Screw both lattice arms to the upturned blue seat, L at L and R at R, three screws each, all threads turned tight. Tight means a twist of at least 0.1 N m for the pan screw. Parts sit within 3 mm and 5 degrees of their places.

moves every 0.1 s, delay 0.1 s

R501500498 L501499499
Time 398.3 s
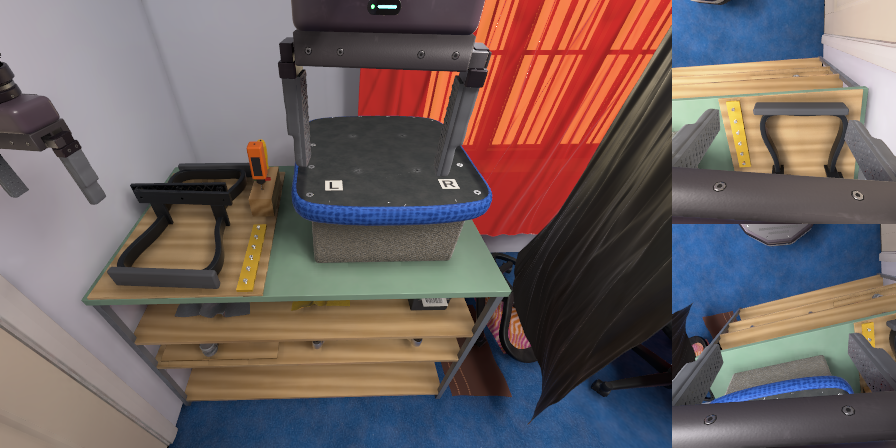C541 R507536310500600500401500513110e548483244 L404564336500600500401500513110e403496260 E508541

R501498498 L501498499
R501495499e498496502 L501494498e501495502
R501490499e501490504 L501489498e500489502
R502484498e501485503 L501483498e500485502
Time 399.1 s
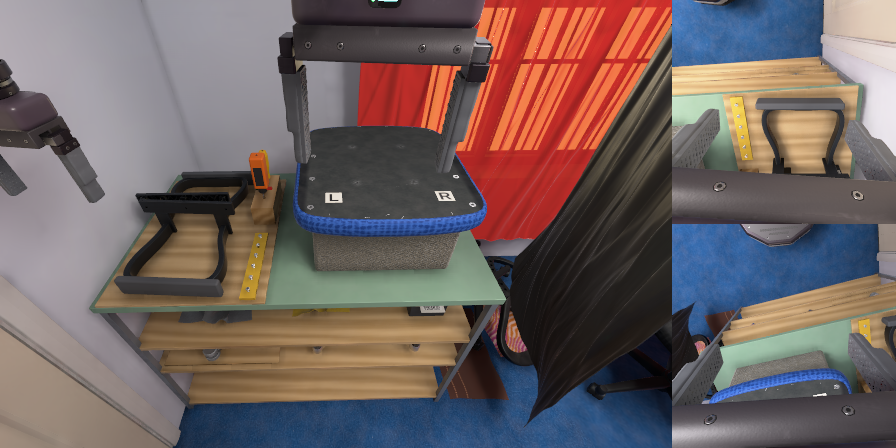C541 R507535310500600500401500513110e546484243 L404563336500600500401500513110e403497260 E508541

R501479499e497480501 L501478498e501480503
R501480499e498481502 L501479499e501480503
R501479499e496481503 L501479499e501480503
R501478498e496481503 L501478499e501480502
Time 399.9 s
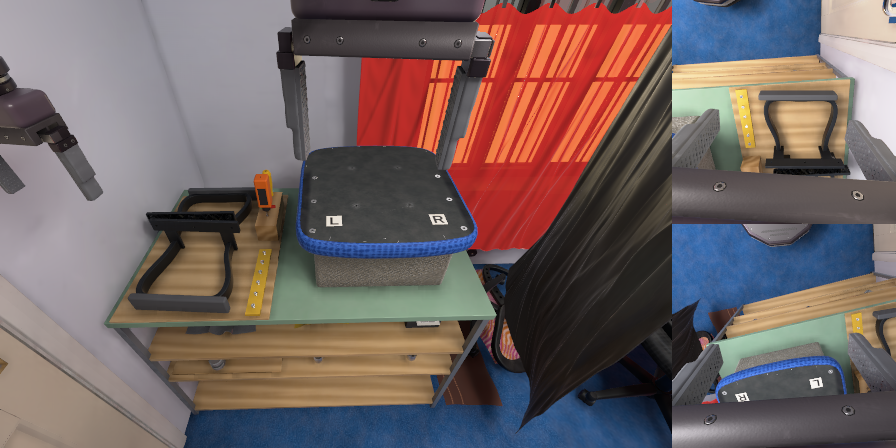C541 R507534310500600500401500513110e545484242 L404562336500600500401500513110e404497260 E508541

R501480499e499481503 L501479499e501480503
R501480499e500480502 L501480498e500480502
R501478498e496480502 L501478498e501480502
R501479498e498480502 L501478498e501479503
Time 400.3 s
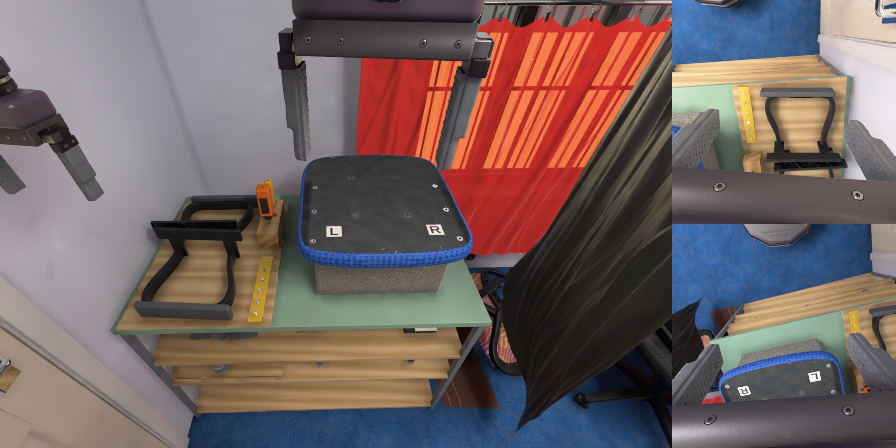C541 R507534310500600500401500513110e545484242 L404562336500600500401500513110e404497260 E508541

R501480498e500480502 L501479498e501480503
R502479498e497481502 L501478498e501480503
R502479498e497480502 L502478499e501480503
R501479498e498480502 L501479499e501480503
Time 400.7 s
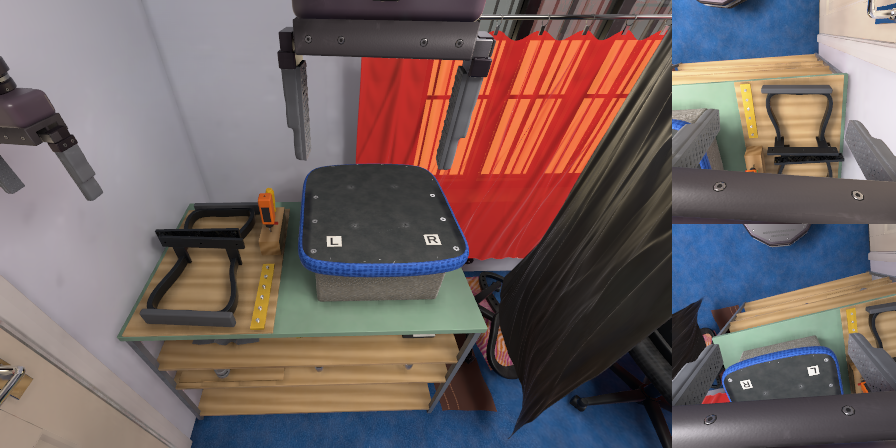C541 R507534310500600500401500513110e545484242 L404562336500600500401500513110e404497260 E508541

R501481498e502480504 L501481498e499481503
R501485498e509481510 L501485498e497482502
R502491498e507487509 L501490498e498488502
R502496499e501495504 L502495499
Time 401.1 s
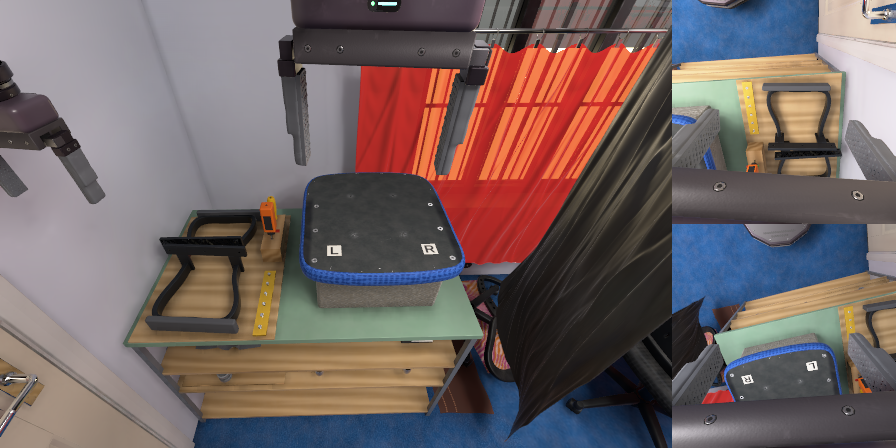C541 R507536310500600500401500513110e547483244 L404563336500600500401500513110e403496260 E508541

Re496500500
L501498498
hold
hold
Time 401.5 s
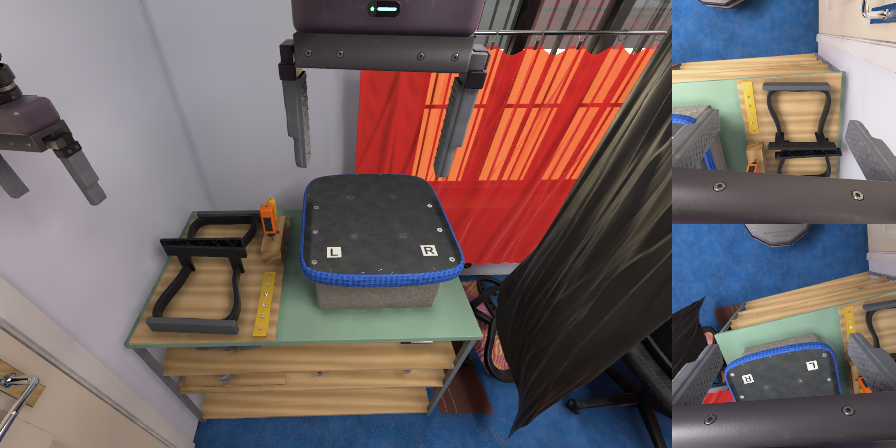C541 R507536310500600500401500513110e548483244 L404564336500600500401500513110e402496260 E508541

hold
B503500502
B509500505
B516499510
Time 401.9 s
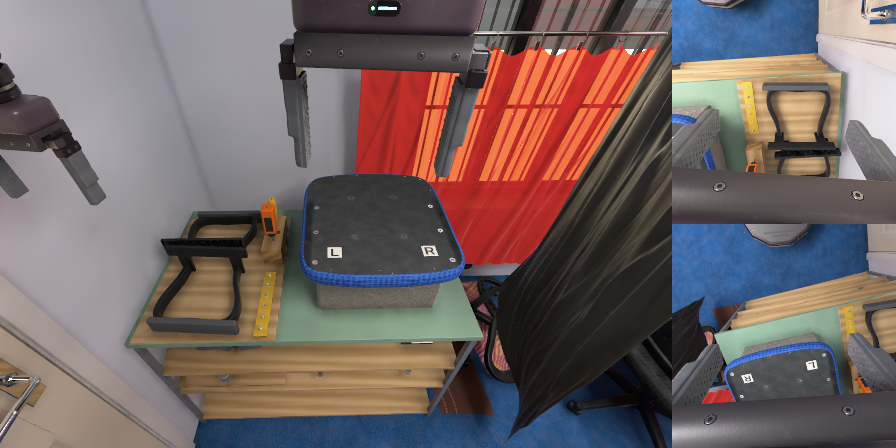C541 R507536310500600500401500513110e548483245 L404564336500600500401500513110e403496260 E508541

B522499515
B529499519
B535499521
R501499499 B540499524
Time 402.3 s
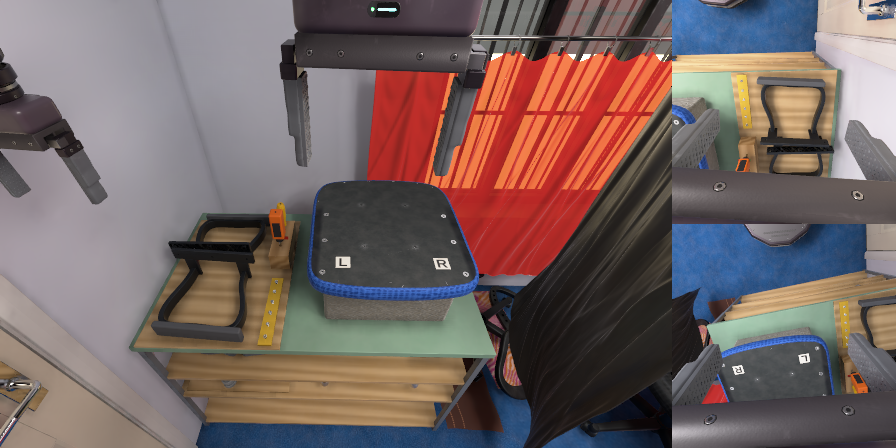C541 R507536311500600500401500513110e548483243 L404564336500600500401500513110e403496260 E508541

B543499527
B546499530
B547499531
B548499531
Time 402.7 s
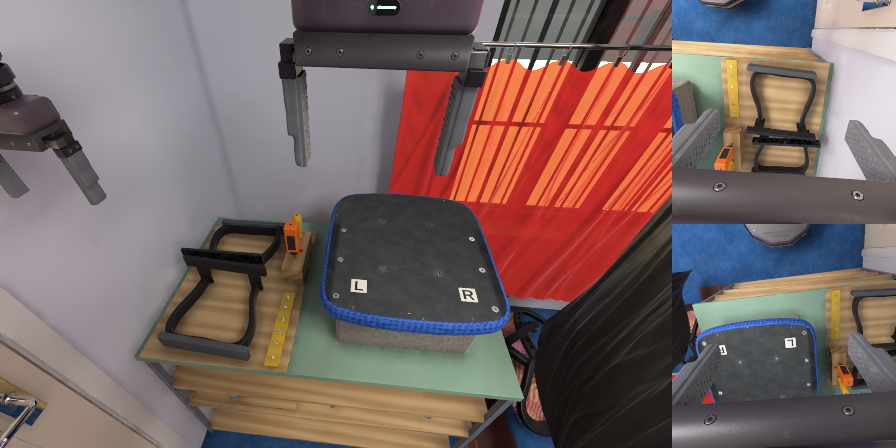C541 R507536310500600500401500513110e547483241 L404564336500600500401500513110e403496259 E508541

B548499530
B547499530
B545499528
B541499526
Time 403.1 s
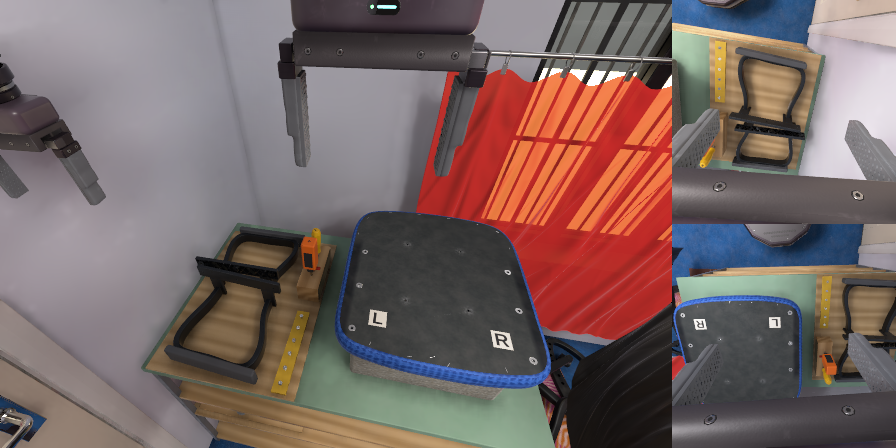C541 R507536310500600500401500513110e548483244 L404564336500600500401500513110e402496259 E508541

B537499524
B532499521
B526499516
B519500512
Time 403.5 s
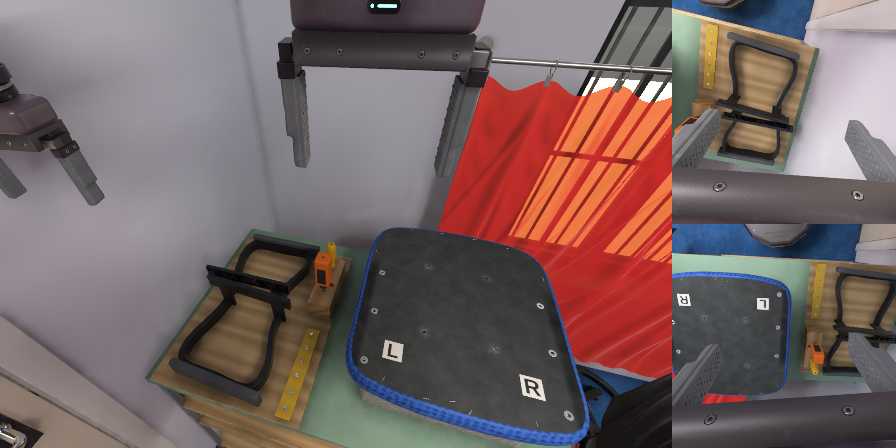C541 R507536309500600500401500513110e548483243 L404564335500600500401500513110e402496258 E508541

B512500508
B505500504
hold
hold
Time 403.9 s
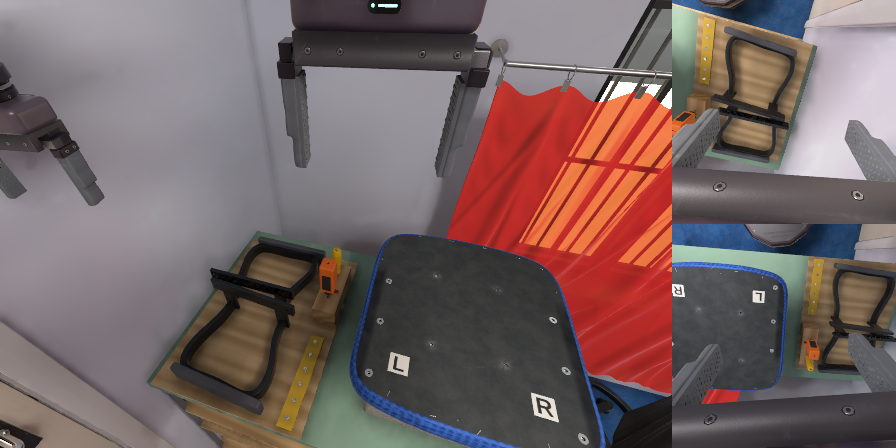C541 R507536309500600500401500513110e548483242 L404564335500600500401500513110e402496258 E508541

hold
hold
hold
hold
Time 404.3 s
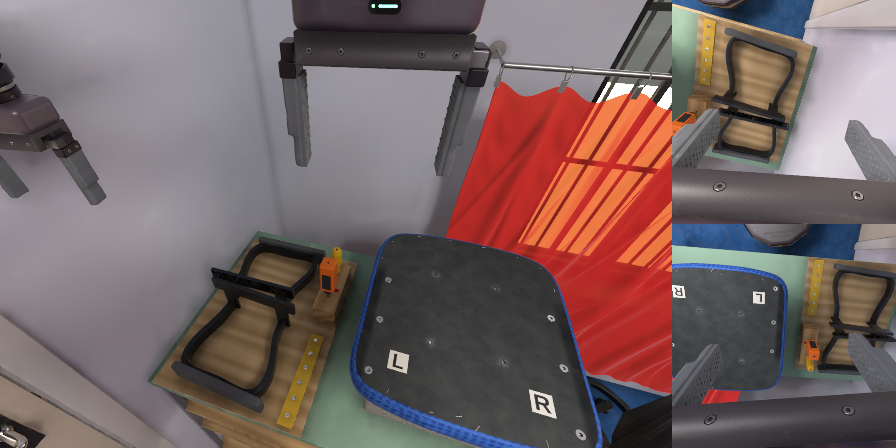C541 R507536310500600500401500513110e548483244 L404564336500600500401500513110e403496260 E508541

hold
hold
hold
E503505
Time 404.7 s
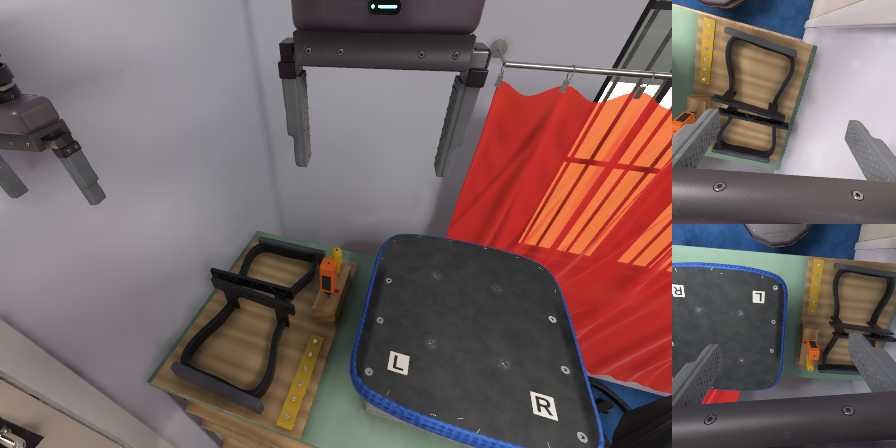C541 R507536310500600500401500513110e548483244 L404564335500600500401500513110e403496259 E508541

E516523
E531544
E538555
E531545
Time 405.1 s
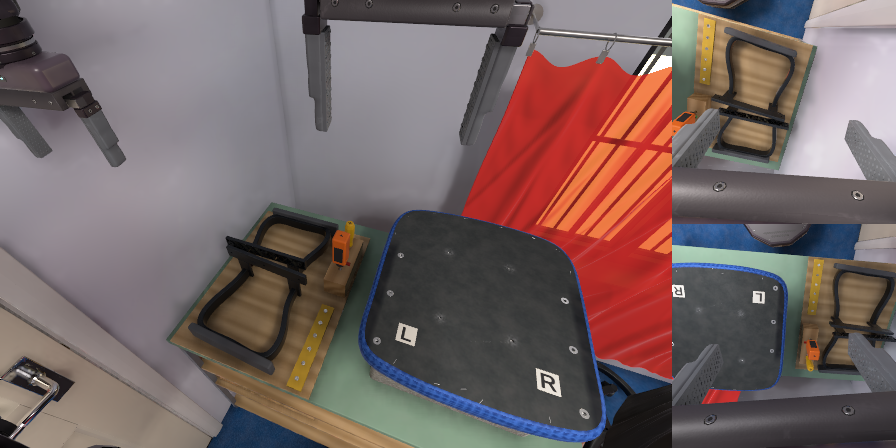C548 R514534310500600500402500521110e549481241 L412562344500600500402500521110e405494269 E512548

R501500498 L501499498
hold
hold
hold
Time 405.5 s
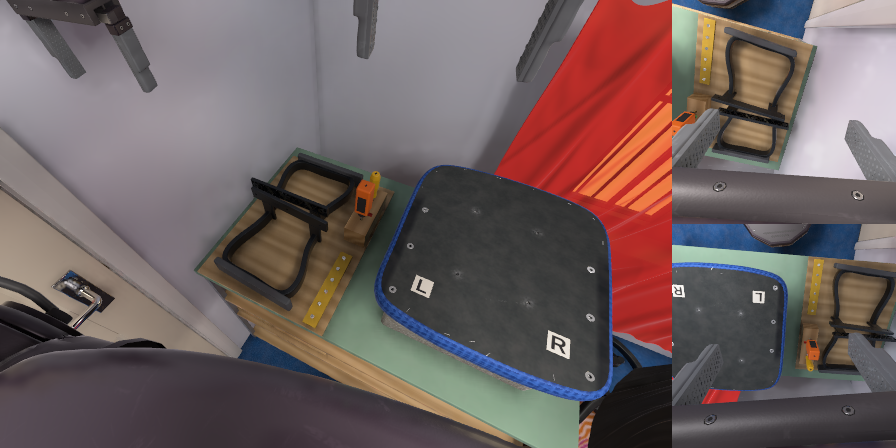C555 R520532310500600500404500529110e550479239 L422559352500600500404500529110e409492278 E517555

hold
hold
R500505504500494503500 L500505496502507498500e495501495
R498512510500488507500e528504517 L500511494504514496500e486504486
R497518517501483510500 L502516493506519495500e476511483
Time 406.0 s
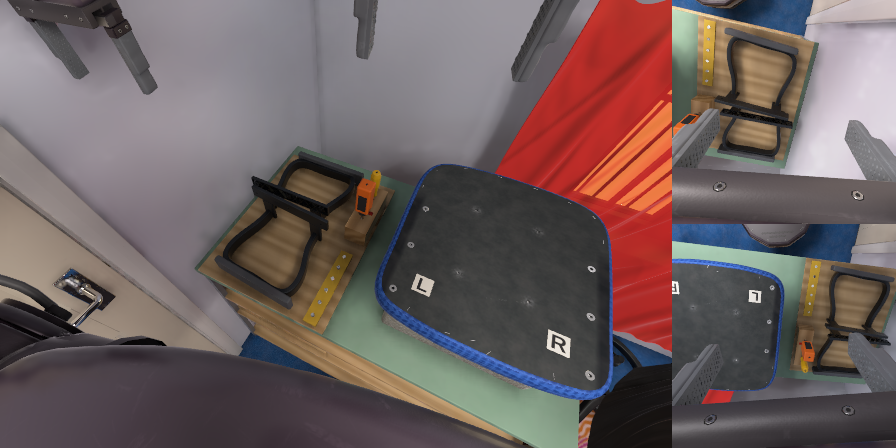C555 R520533311499600500403499526110e552479240 L422560352501600501406501533110e408492276 E517555

R494522523503480512500 L505519492508523494500e470518483
R491527528505478511500 L508520492510525494500
R488532529506476510500 L509521492510525494500
R485533527506475509500 L509523491510525495500
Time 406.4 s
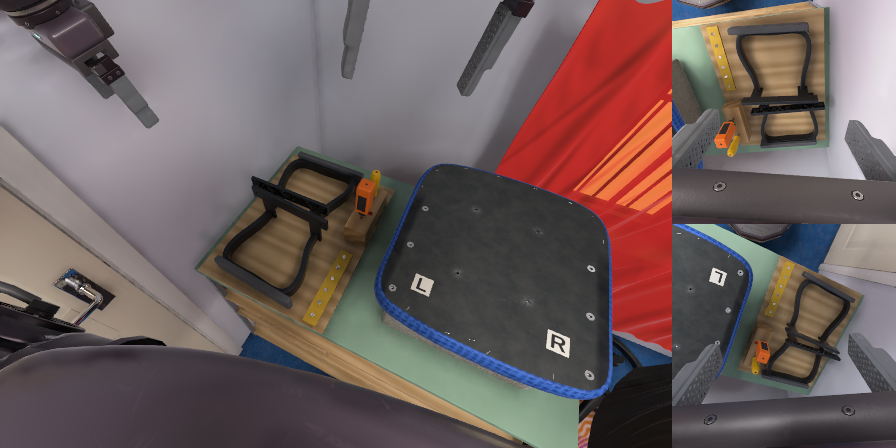C555 R517542322483599500402483497110e568485252 L423569350512599510422503563110e395499268 E517555

R484532524506476507460 L508525490509525496500
R484530521507476507500 L508526489509525496500
R484529520507475508500 L510527488509525497500
R485529519507476508500 L512527488510525498500e490516491
